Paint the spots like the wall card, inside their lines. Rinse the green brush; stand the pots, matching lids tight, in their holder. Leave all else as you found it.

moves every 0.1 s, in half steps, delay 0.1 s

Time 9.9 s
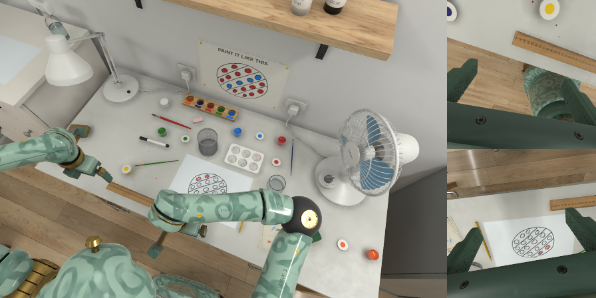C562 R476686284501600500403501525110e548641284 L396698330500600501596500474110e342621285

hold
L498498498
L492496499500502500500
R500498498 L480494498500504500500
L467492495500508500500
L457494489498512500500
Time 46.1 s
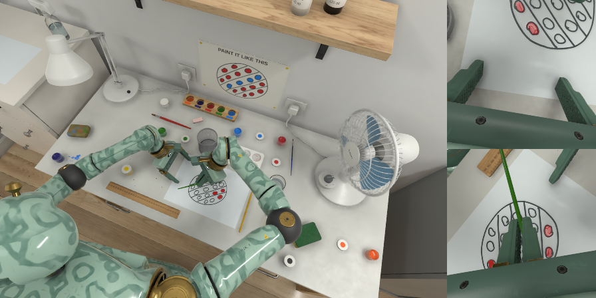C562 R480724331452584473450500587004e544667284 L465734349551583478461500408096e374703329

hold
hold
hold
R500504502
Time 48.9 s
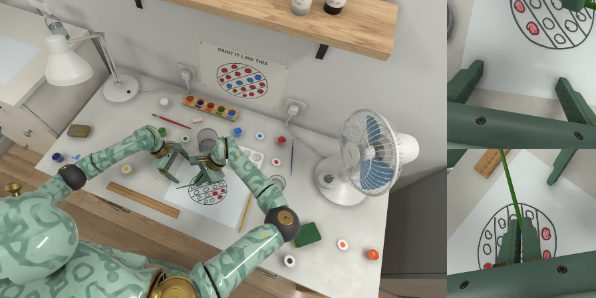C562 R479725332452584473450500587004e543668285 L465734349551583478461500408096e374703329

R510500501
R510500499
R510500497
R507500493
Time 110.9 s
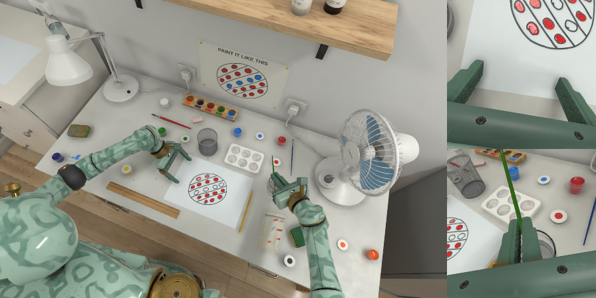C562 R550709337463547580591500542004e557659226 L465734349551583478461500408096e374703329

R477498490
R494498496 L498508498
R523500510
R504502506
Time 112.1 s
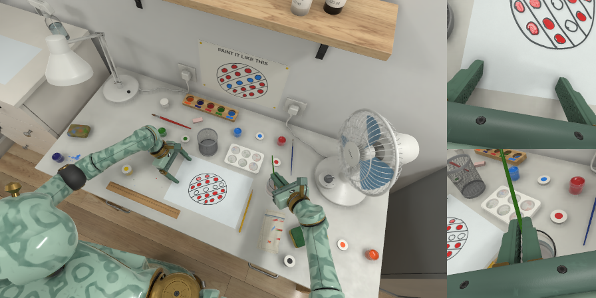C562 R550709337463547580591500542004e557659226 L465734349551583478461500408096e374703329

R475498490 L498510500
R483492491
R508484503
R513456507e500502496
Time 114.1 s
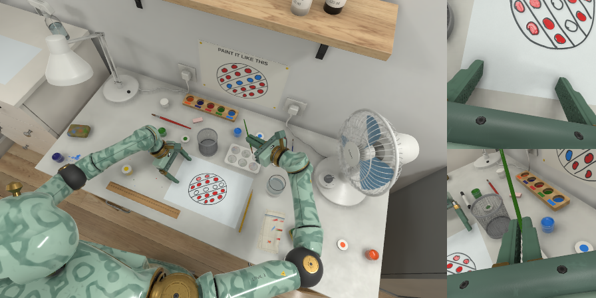C562 R525699368434537566571500571004e555670260 L465734349551583478461500408096e374703329

R504500498
L498510500
hold
hold
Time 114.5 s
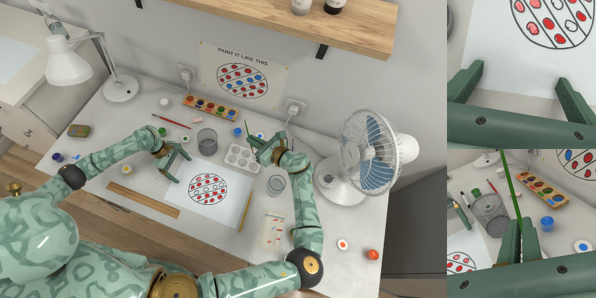C562 R526699368434537566571500570004e555670259 L465734349551583478461500408096e374703329

R481500542
R464502581
R458502600
R460502598
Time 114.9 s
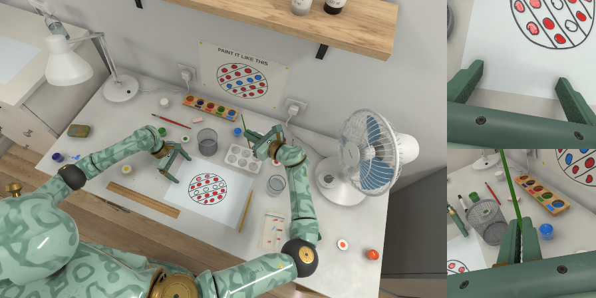C562 R522699376434537565570501571004e552672268 L465734349551583478461500408096e374703329

R461506593
R465512585
R478522554
R492532523
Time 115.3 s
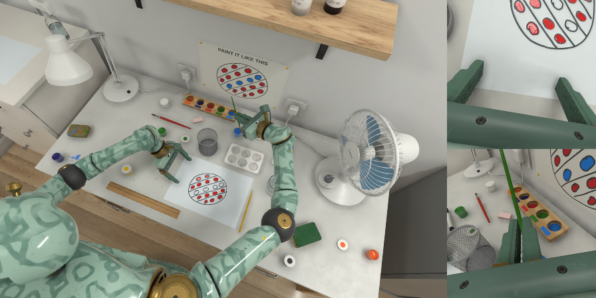C562 R513701397434537565570501571004e538674290 L465734349551583478461500408096e374703329

R500540506
R500542502 L498508500
R500536500
R500528500
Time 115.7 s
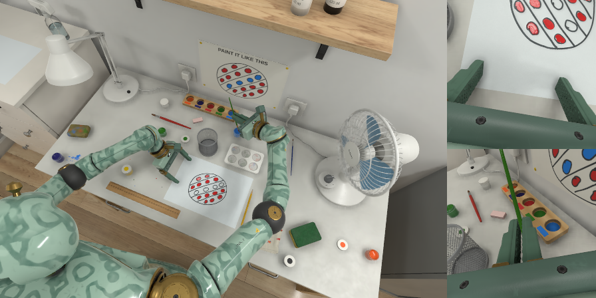C562 R513710398434537566571500571004e536678291 L465734349551583478461500408096e374703329

hold
R500504500
L498510500
R500498500
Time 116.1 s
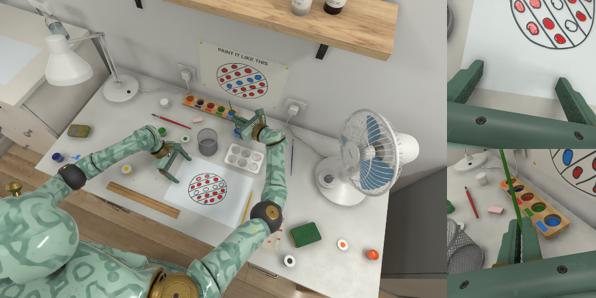C562 R513713398434537566571500571004e535679292 L465734349551583478461500408096e374703329

R500490500
R500476500
R498448498500498500500
R491420491498492498500e520448494
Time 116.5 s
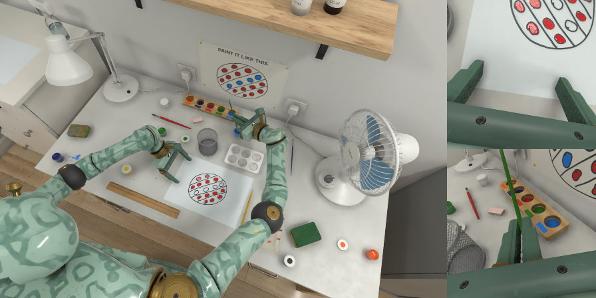C562 R512709398434537566571500571004e537677291 L465734349551583478461500408096e374703329

R475412460491472491500
R454418427486450481500 L498508500
R442444396484438475500
R436472375486432471500
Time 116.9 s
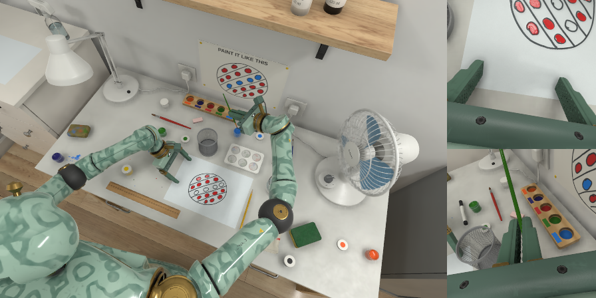C562 R506691388425548545551499586004e541662289 L465734349551583478461500408096e374703329

R437496363488432471500 L498510500
R441512360492436473500
R447528362496438472500
R453542363498438472500e518480471
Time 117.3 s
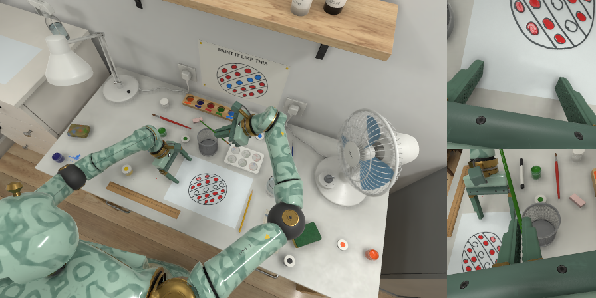C562 R493691359425566506507499600004e546656282 L465734349551583478461500408096e374703329

R462564373502438472500
R473582386504440474500
R483594409504450478500
R489598435505460484500
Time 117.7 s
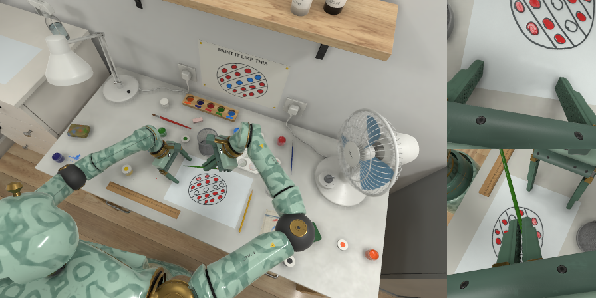C562 R487703335441579481468499595004e548655278 L465734349551583478461500408096e374703329

R495590460503476490500
R499572484502490496500
R500540496
hold
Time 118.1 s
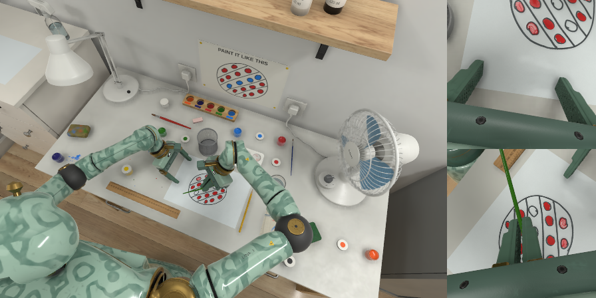C562 R486723325452583472450500587004e548661279 L465734349551583478461500408096e374703329

R500500500
R500500500
hold
hold
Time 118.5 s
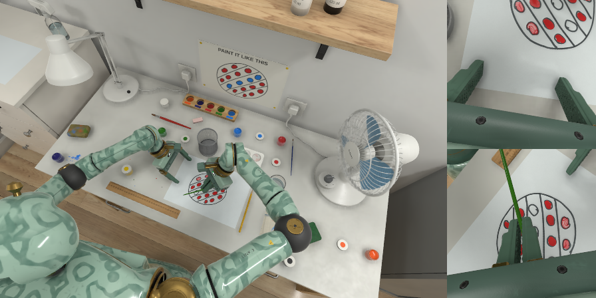C562 R486724325452583473450500587004e548662279 L465734349551583478461500408096e374703329

hold
hold
hold
hold
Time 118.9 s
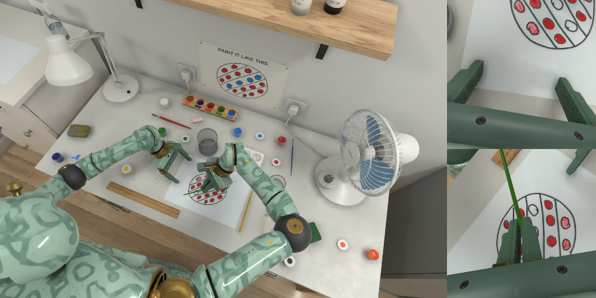C562 R486724325452583473450500587004e548662279 L465734349551583478461500408096e374703329

hold
hold
hold
hold
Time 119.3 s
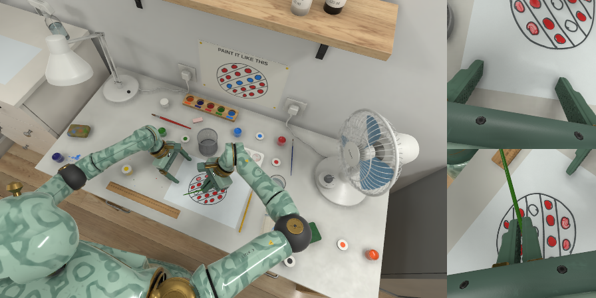C562 R486724325452583473450500587004e548662279 L465734349551583478461500408096e374703329

hold
hold
hold
hold
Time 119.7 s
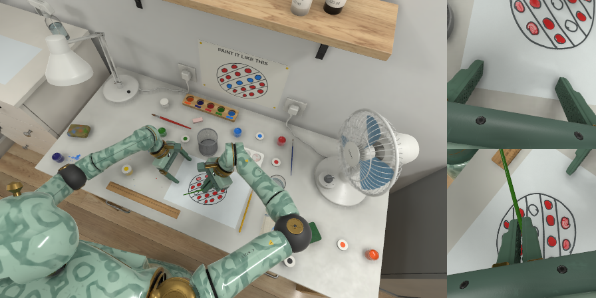C562 R486723325452583473450500587004e548662279 L465734349551583478461500408096e374703329

hold
hold
hold
hold
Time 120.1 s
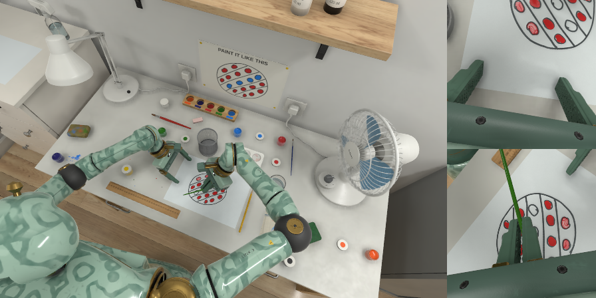C562 R486723325452583473450500587004e548662279 L465734349551583478461500408096e374703329

hold
hold
hold
hold
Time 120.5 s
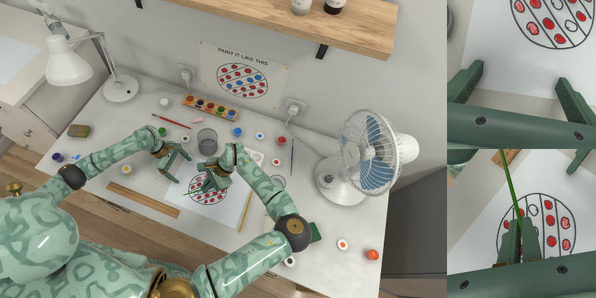C562 R486723325452583473450500587004e548662279 L465734349551583478461500408096e374703329

hold
R502506502
R504510504
R504508502
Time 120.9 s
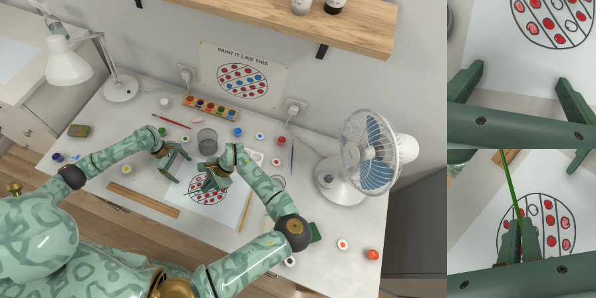C562 R486724326452583473450500587004e548662279 L465734349551583478461500408096e374703329

R504502498
R500498496
R496498496
R492500499
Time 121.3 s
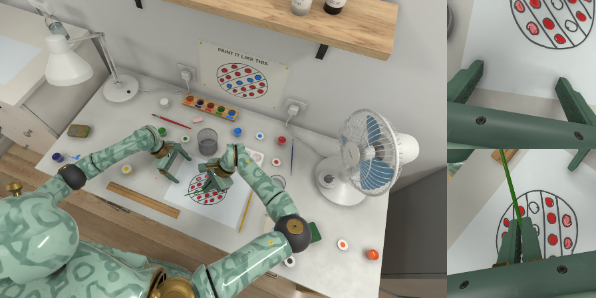C562 R486725325452583473451500587004e548662278 L465734349551583478461500408096e374703329

R492500503
R496500506
R503500510
R507500507
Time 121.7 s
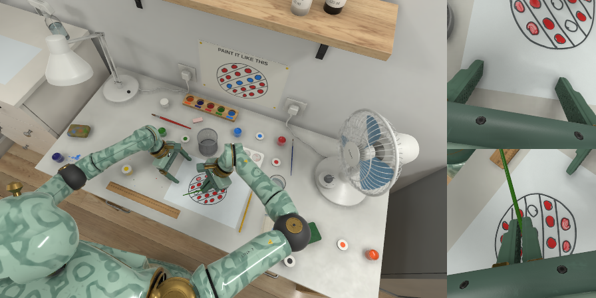C562 R485725326452583473450500587004e547662280 L465734349551583478461500408096e374703329

R510500503
R510500499
R510500495
R503500492
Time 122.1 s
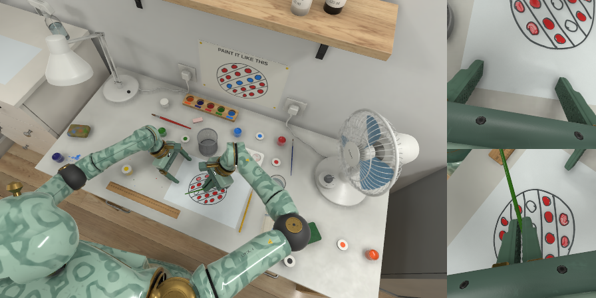C562 R487725326452583473451500587004e548662279 L465734349551583478461500408096e374703329

R497500490
R493500493
R492500495
R490498497
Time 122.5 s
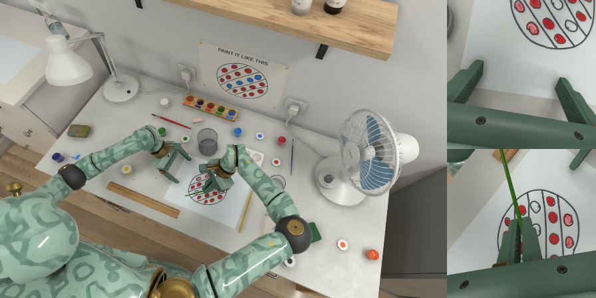C562 R486725325452583473450500587004e548662278 L465734349551583478461500408096e374703329

R488498501e496492506
R491500507
R495500508
R501500510
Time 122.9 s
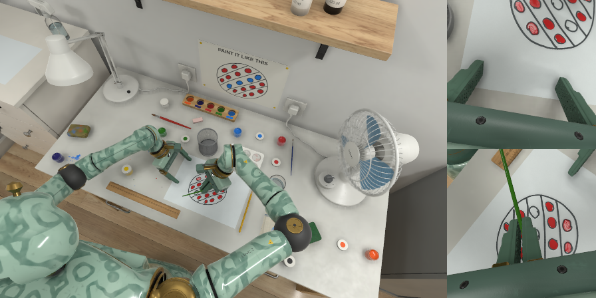C562 R484725325452583473450500587004e547661280 L465734349551583478461500408096e374703329

R505500510
R509500507
R510500505
R510500503
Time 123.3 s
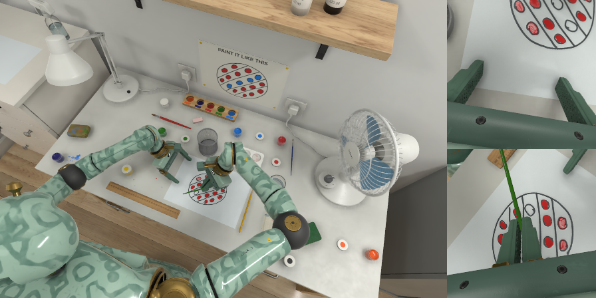C562 R485725327452583473450500587004e547661280 L465734349551583478461500408096e374703329

R510500499
R510500495
R505500492
R499500490
